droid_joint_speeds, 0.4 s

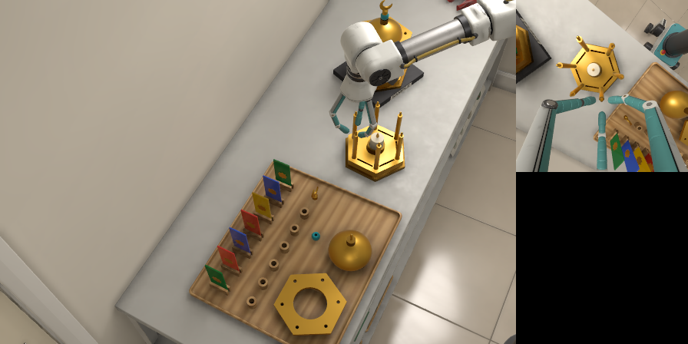R joints 86 68 -99 108 85 -79 -50, 525 -402 1010, 0 1 -100, 0 100 1, 28, tips 0 -20 199, 18 10 199, -17 10 200. Torso joints 503. Base. Camera 268 535 2274, 28 -48 -83, -91 -40 -8

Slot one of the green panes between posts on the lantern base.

[0.01, -0.40, 0.07, -0.29, 0.06, -0.09, 0.19, 0.84, 0.000, 0.000, 0.000, 0.000, 0.000, 0.000, 0.000, 0.000, 0.000, 0.000, 0.000, 0.000, 0.000]
